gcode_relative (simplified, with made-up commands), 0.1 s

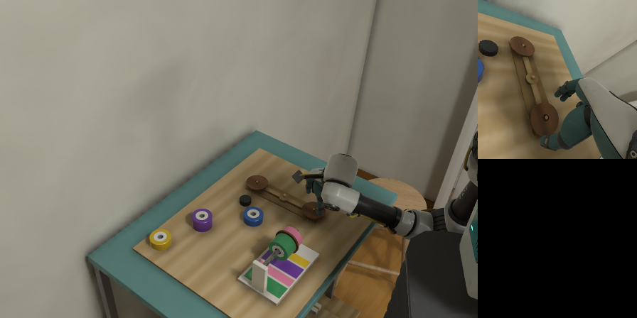R 355 -381 67, 0 0 -100, 34 -94 0, 75, tips 15 2 125, 24 92 126, 7 92 126, -10 40 66, -21 39 59. Base. Camera 367 663 1021, 16 -77 -62, -98 -21 2

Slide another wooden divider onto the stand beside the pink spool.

G91 G1 X0.0 Y0.1 Z-2.9 A0.0 B0.0 C0.0 S75.5
